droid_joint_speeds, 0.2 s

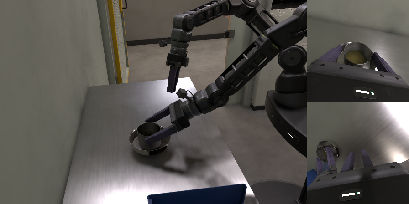R joints 34 34 57 90 -42 63 60, 596 -147 1023, 23 23 -94, -47 -82 -32, 26. L joints -49 47 -40 107 17 -19 -2, 708 46 968, 86 -8 -50, -9 -100 0, 102. Torso joints 544. Camera 750 789 1514, -7 -86 -50, -99 11 -5

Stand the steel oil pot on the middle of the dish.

[0.00, 0.00, 0.00, 0.00, 0.00, 0.00, 0.00, 0.77, -0.49, -0.40, -0.34, 0.40, 0.15, 0.12, -0.18, 0.07, 0.000]
